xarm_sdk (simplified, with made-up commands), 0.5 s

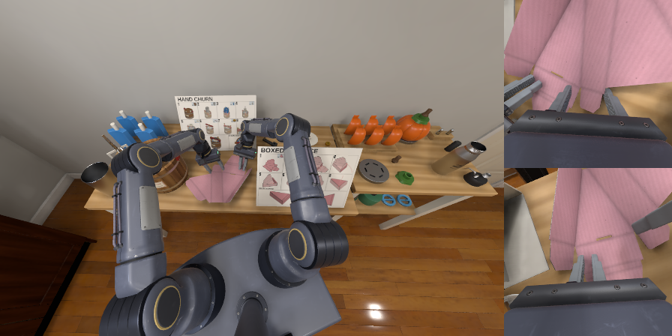R 539 -142 17, -41 33 -85, 64 77 -1, 14. L 565 -7 31, -23 -22 -95, 19 95 -26, 62. Base. Camera 39 -23 779, 52 -18 -83, -33 -94 0
right.set_servo_cartesian([538.7, -142.1, 17.0, -179.6, -31.8, 140.1])
right.set_gripper_position(105)
left.set_servo_cartesian([565.0, -7.3, 31.1, -164.6, -9.9, 165.7])
left.set_gripper_position(476)
base.move(0.0, 0.0, 0.0)

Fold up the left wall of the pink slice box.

right.set_servo_cartesian([538.8, -141.0, 9.8, -180.1, -31.5, 140.3])
left.set_servo_cartesian([563.6, -19.5, 50.5, -152.3, -15.8, 160.2])
left.set_gripper_position(460)
base.move(0.0, -0.2, 0.0)
